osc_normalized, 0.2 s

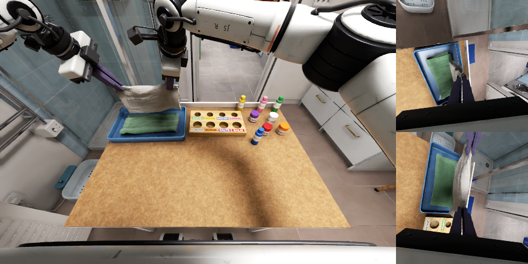R 605 106 202, 41 23 -88, 90 3 43, 4. L 599 296 201, 42 -22 -88, 90 3 43, 4. Base. Head 0 50. Camera 147 0 472, 64 0 -76, 0 -100 0

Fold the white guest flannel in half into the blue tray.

[0.135, 0.066, -0.033, 0.007, -0.032, 0.001, 0.96, 0.129, 0.066, -0.037, -0.003, -0.050, -0.005, 0.98, 0.000, 0.000, 0.000, 0.000, 0.000]
